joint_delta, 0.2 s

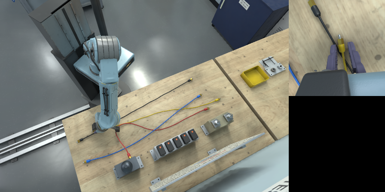R joints 22 40 -23 116 -44 39 114, 346 -361 22, -37 -39 -84, -72 69 0, 22. Torso joints 505. Camera 688 -394 975, -24 35 -91, 82 58 1

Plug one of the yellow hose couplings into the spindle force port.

R497496500518490488521500
